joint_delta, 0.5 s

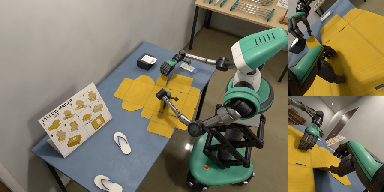R joints 35 30 -15 68 113 -68 -85, 583 -175 94, 27 64 -72, 27 67 70, 35, tips 14 21 124, 21 72 125, 4 72 125, -12 72 122, -28 74 109. L joints 44 19 -38 80 67 -80 -59, 503 33 17, 1 -1 -100, 1 100 -1, 80, tips 15 1 124, 21 -94 125, 4 -93 125, -12 -95 122, -28 -95 107. Torso joints 248. Base. Camera 207 1252 1462, 24 -62 -74, -93 -37 0

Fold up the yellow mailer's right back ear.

R521444461521466527531495t505505499i500500500m500500500l500500500 L499495495485496505494502t501498500i500501501m498490501r500500500l500500500 B500500500
